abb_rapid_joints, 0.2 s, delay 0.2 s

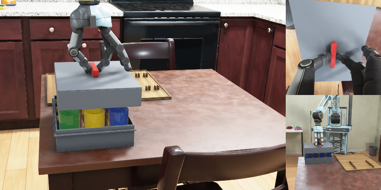R joints -10 39 -22 99 23 43 -46, 756 -57 962, 5 2 -100, 92 39 6, 10, tips 0 -18 175, 30 95 176, 0 15 177, -30 95 176. Torso joints 533. Camera 1056 -1082 1247, -14 93 -33, 99 16 3
MoveAbsJ [-10.4,39.2,-21.6,99.4,22.7,42.8,-46.2], vmax, fine, tool0;
g_MoveTo 9.7;
Set_thumb [0.0,-18.3,175.2];
Set_index [30.3,94.6,176.3];
Set_middle [0.0,14.7,177.4];
Set_ring [-30.3,95.1,176.3];
Set_torso [533.5];

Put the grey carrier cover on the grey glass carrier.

MoveAbsJ [-10.1,38.6,-21.5,101.2,22.5,42.0,-46.9], vmax, fine, tool0;
g_MoveTo 0.0;
Set_thumb [0.0,-1.3,167.7];
Set_index [30.3,94.3,176.4];
Set_middle [0.0,-11.5,163.9];
Set_ring [-30.3,94.7,176.5];
